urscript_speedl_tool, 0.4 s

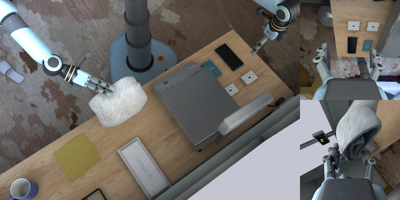R -155 1016 438, 87 41 -27, -29 87 39, 61. L 474 1031 651, 0 100 0, -82 0 -57, 104. Camera 1262, 0 93 37, 100 0 0

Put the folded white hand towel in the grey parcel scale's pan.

speedl(in_tool([-0.067, -0.076, 0.139, 0.01, 0.00, 0.00]), a=5) # right
rq_move(129) # right
speedl(in_tool([0.000, 0.000, 0.000, 0.00, 0.00, 0.00]), a=5) # left
rq_move(0) # left
